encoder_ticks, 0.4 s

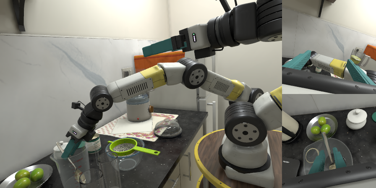R joints -62 65 -24 48 -1 41 39, 644 475 123, 55 28 -79, 32 -94 -11, 26. L joints 7 -55 -40 125 39 56 104, 273 364 471, 96 -24 -12, -24 -97 6, 110. Camera 63 815 459, 54 -82 -22, -84 -53 -10
1338,2793,1779,2594,2034,2517,2488,26,2130,1422,1593,3467,2492,2684,3228,110

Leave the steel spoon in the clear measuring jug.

1295,2702,1766,2696,2022,2512,2494,53,2130,1422,1593,3467,2492,2684,3229,110
